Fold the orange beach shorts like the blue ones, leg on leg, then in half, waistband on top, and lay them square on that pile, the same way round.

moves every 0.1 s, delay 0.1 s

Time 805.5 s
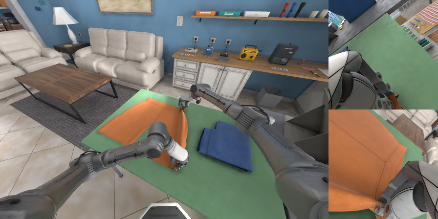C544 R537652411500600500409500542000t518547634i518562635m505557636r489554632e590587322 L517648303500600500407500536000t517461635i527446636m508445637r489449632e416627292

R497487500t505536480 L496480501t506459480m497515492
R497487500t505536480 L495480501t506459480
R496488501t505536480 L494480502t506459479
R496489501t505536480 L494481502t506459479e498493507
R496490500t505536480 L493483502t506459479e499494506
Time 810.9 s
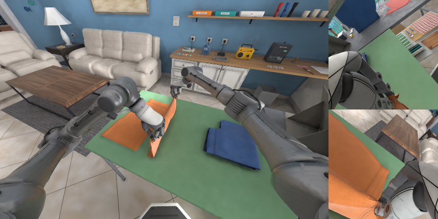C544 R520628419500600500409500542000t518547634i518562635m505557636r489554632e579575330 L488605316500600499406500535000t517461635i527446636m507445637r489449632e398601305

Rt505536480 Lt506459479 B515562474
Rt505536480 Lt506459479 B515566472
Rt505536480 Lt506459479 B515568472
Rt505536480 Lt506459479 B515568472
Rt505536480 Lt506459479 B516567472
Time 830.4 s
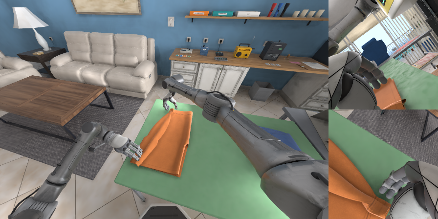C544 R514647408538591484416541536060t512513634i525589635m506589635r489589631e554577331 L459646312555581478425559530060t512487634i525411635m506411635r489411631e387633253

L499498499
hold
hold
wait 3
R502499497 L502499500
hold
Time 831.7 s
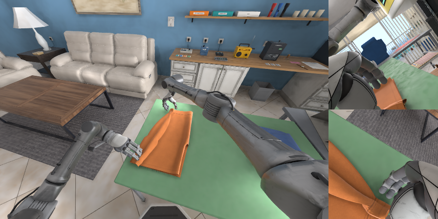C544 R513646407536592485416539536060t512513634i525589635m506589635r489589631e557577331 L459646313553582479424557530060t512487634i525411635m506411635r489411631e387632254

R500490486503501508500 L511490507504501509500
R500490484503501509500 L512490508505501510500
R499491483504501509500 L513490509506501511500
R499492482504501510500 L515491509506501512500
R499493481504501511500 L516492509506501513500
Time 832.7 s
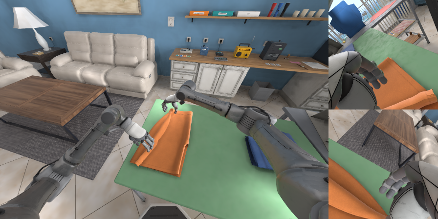C544 R510640391503600499409503542060t512513634i525589635m506589635r489590631e594589320 L472640323512599494410513541060t512487634i525411635m506411635r489411631e392625279

R497504472505501511500 L524502511508502514500e517486533
R496506473505501511500 L523503511507501513500e514481533
R497506477505501511500 L519505510507501513500e516484529
R497508481504501510500 L515507507507502512500e517490522
R498509486504501509500 L512507504506502511500e513489519
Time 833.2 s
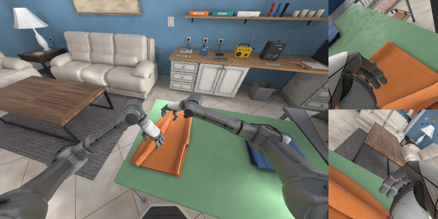C544 R507642378482598509412480543060t512513634i525589635m506589635r489590631e605602307 L482642330486599507411484543060t512487634i525411635m506411635r489411631e401618295

R499511492503501507500 L507509502505501508500e506488515
R500515496502500504500 L504512500504500506500e502491509
R499517499501500502500 L501517499502500503500
R499518499 L500520499
R499512499 L499514499
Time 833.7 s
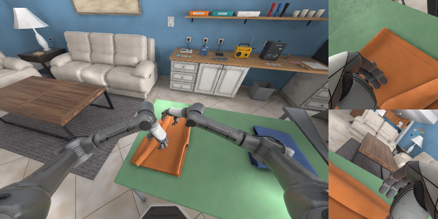C544 R506649375472595514415469543060t512513634i525589635m506589635r489590631e607610299 L485648332472595515415468543060t512487634i525411635m506411635r489411631e405614301

hold
hold
hold
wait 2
R499499500 L499499499
hold
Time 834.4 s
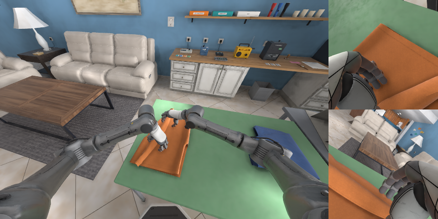C544 R506652375472595514415469543060t512513634i525589635m506589635r489590631e606611298 L485652332472595515415469543060t512487634i525411635m506411635r489411631e405615300

R499499500
hold
hold
R497499500 L496499501
R493499502 L493499503
R491499503 L491500504
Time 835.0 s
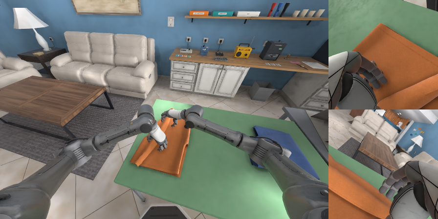C544 R505652375472595514415469543060t512513634i525589635m506589635r489590631e605611299 L484652333472595515415469543060t512487634i525411635m506411635r489411631e404615300

R490499503 L490500504
R489499504 L489499504
R489499505 L488499505
R488499505 L487499506
R487499505 L487500506
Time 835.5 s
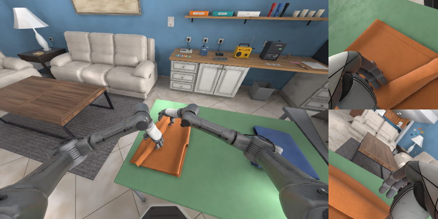C544 R500652378472595514415469543060t512513634i525589635m506589635r489590631e601611302 L479652336473595515415469543060t512487634i525411635m506411635r489411631e400614299

R487499505 L487500506
R486499505 L486499507
R486499505 L486499507
R486499506 L486499507499500500500
R487499505 L486499506
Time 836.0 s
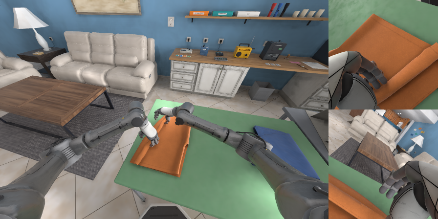C544 R492652381472595514415469543060t512513634i525589635m506589635r489590631e594612305 L471652340473595514415469543060t512487634i525411635m506411635r489411631e396611298

R488498505 L486499506
R488497505 L486498506
R488496505 L487496506
R489494504 L488494505
R490493504 L489493505
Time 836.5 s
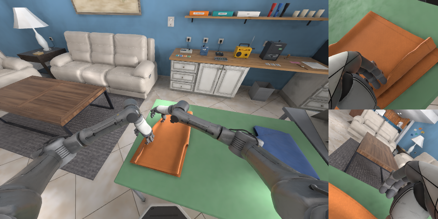C544 R486651384472595514415469543060t512513634i525589635m506589635r489590631e587611309 L464651343473595514415470544060t512487634i525411635m506411635r489411631e392609297

R491493504 L490493504
R492493503 L492494504
R494494503 L493495504
R495495502 L494495503
R497496501
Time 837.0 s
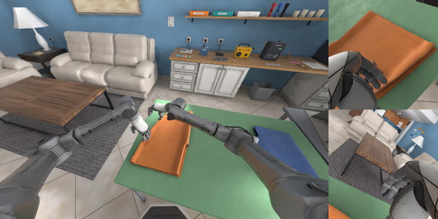C544 R482648387472595514415469543060t512513634i525589635m506589635r489590631e583610312 L459648346473595514415470544060t512487634i525411635m506411635r489411631e389606297

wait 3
L500499499
hold
R501499498
hold
hold
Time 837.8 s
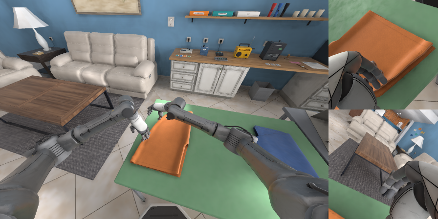C544 R481648387472595514415469543060t512513634i525589635m506589635r489590631e583609312 L459648346473595514415469544060t512487634i525411635m506411635r489411631e388605297

hold
R505494499499502499500t500501500r500497500 L501493502500497500500t500499500r500502500
R510487499498504498500t500506500i500497500m500498500r500494500 L501487505500494499500t500494500i500503500m500501500
R514483499498505498500t500501500i500499500m500499500r500499500 L501483507499493499500t500498500i500501500r500501500
R516481500498506498500t500504500i500498500m500498500r500498500 L501481508499492499500t500496500i500502500
R517480500497506498500t500499500r500502500 L502479510498490499500t500501500m500502500
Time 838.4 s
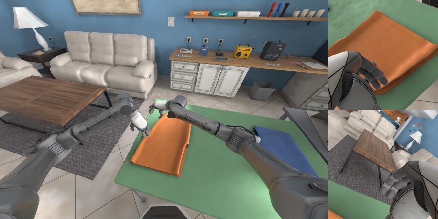C544 R485644387475596513417471548056t513516634i525587636m506588635r489585631e585609312 L459644348473596511412471538056t513484634i525413635m506412635r489413631e388604298

R518479500497507498500 L503479512498489499500e507495509
R519479500497508498500 L504480513498489499500
R520480501496508498500 L504481514499488498500
R522484501496508497500 L505483515499487498500
R522487501496509497500 L506488517498487499500
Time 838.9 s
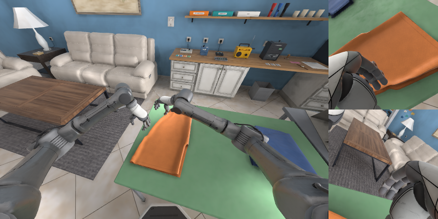C544 R495634388480597511424477560056t513515634i525587636m506587635r489587631e591605312 L460633355474596502406474520055t513485634i525413635m506413635r489412631e391600303

R523492502496509498500 L507492519498486499500
R524496503496510498500 L508496520499485498500
R526498503496511499500 L511499522500485498500
R527498503496511499500 L514499524500485498500
R528500504495511499500 L517499525499485498500
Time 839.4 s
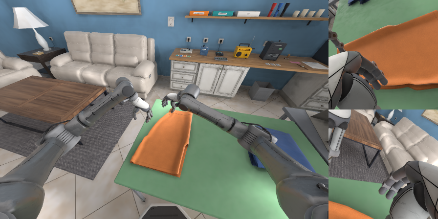C544 R507630389485599507435485575056t513515634i525587636m506587635r489587631e597604310 L464630365477597492403477495055t513485634i525413635m506413635r489412631e396599307

R529500505495512499500 L519499527499484498500
R529499505496512499500 L522499528500484498500
R528499505496512499500 L523499528500484498500
R527499505496512499500 L524499527500484498500
R526499505495511499500e507494500 L524499526500484498500
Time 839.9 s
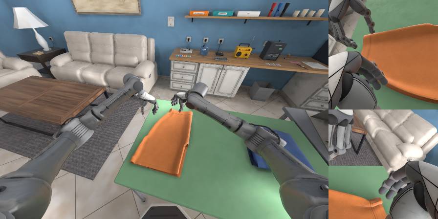C544 R523630392487599502453492588056t513515634i525587636m506587635r489587631e602603307 L475630380485597483407480468055t513485634i525413635m506413635r489412631e408597314

R525499506495511500500e506493501 L524499525500484498500
R523498506496512499500 L524499524500484498500
R520498505496512499500 L523500521501484498500
R518499505496511499500 L522500519501484498500
R515500505496511500500 L521502517501485498500
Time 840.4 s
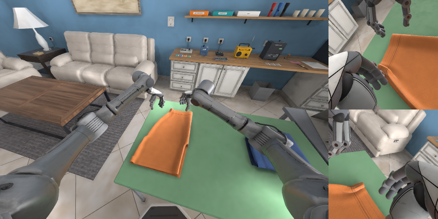C544 R535630395487599496473500596056t513515634i525587636m506587635r489587631e605601307 L488630393494597478420482442055t513485634i525413635m506413635r489412631e422595320

R513500505497511500500 L522504515502485498500
R511502505497510500500 L523506513502485498500
R510505504497510501500 L523507512501486499500
R509507503497510501500 L522507511501487499500
R509509503497509501500 L522507510501488499500
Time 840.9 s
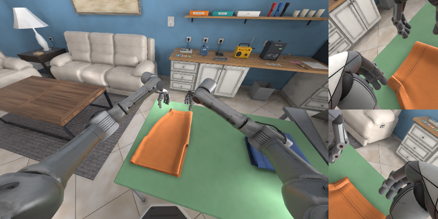C544 R543631398485598492492507599056t513515634i525587636m506587635r489587631e605601307 L500633402503597477439484423055t513485634i525413635m506413635r489412631e434595322

R508509503498509501500 L521508509501488499500
R506509503498508501500 L520508507501489499500
R505509502498507501500 L518507506502490499500
R503508502498507500500 L517506505502491499500
R503507502498506500500 L515506504501492499500
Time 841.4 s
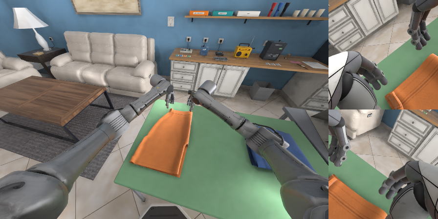C544 R547637400481598490508512599056t513515634i525587636m506587635r489587631e603603307 L511637407510597479456485411055t513485634i525413635m506413635r489412631e446594322

R502505501499505500500 L512505503501493499500
R501502500500503500500 L507503501
L502500499501498500500
L499499498
L498499498500500500500
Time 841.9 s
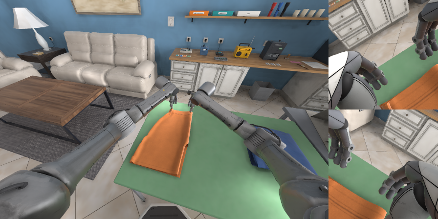C544 R548640401479597489515514598056t513515634i525587636m506587635r489587631e601604307 L517639409513597481465486407055t513485634i525413635m506413635r489412631e452594322

R499499499 L499499498
hold
hold
hold
R498498499 L498498498
hold
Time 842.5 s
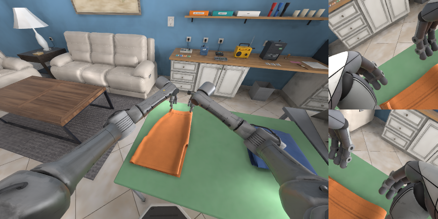C544 R548640401480597489515514598056t513515634i525587636m506587635r489587631e601604307 L517640409513597481465486407055t513485634i525413635m506413635r489412631e452594322

L499499498
R499499499
hold
R500501499 L500501498
R501505499501500501500 L501504497501500499500
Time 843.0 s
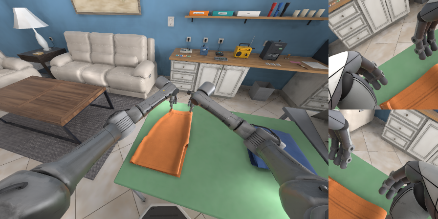C544 R548640401480597489515514598056t513515634i525587636m506587635r489587631e601604307 L517640409513597481465486407055t513485634i525413635m506413635r489412631e452594321

R501509499502500501500 L502509497501500498500
R502512499502501502500 L503512497501500497500
R502514499502501502500 L503513498501500497500
R501516498503500501500 L502515498502499497500
R500515499 L501515498
